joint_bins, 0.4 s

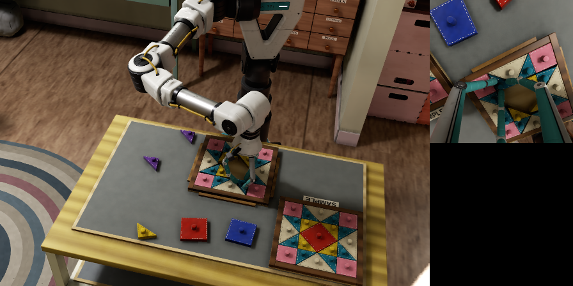R joints 82 41 -74 87 -100 97 30, 585 -166 859, -1 0 -100, -97 -23 1, 23, tips 0 -18 200, 16 9 200, -16 9 200. Torso joints 288. Base. Camera 1579 -434 1992, -71 13 -69, 13 99 5

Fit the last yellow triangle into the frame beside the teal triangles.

135 136 133 115 132 135 125 33 128 128 128 128 128 128 128 128 128 128 128 128 128
